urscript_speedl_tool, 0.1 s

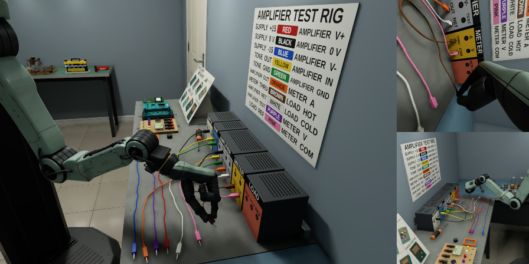R 35 493 497, 32 75 -57, 91 -8 41, 0, tips 17 43 148, 22 68 150, 8 54 76, -14 52 67. Base. Camera 576, 0 44 90, 100 -1 0

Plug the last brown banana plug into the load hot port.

speedl(in_tool([-0.004, 0.002, -0.044, -0.46, -0.03, -0.48]), a=5)
rq_move(255)
set_thumb([0.000, 0.000, 0.000])
set_index([0.000, 0.000, 0.000])
set_middle([0.000, 0.000, 0.000])
set_ring([0.000, 0.000, 0.000])
set_base([0.000, 0.000, 0.00])
